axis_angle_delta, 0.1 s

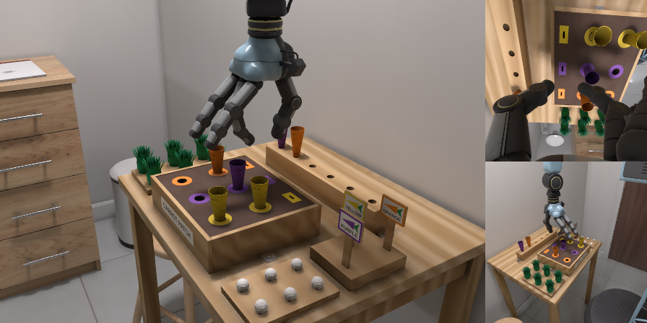R 500 246 169, 0 -1 -100, -98 -21 0, 40, tips 0 -33 176, 30 124 157, 0 31 178, -30 124 157. Camera 217 -503 472, 28 87 -42, 95 -31 0

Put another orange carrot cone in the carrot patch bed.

position: 4.2 4.0 -0.2; rotation: 1.00 -0.06 -0.02 0.4; gripper: 4.0; thumb: 0.0 0.0 0.0; index: 0.0 0.0 0.0; middle: 0.0 0.0 0.0; ring: 0.0 0.0 0.0
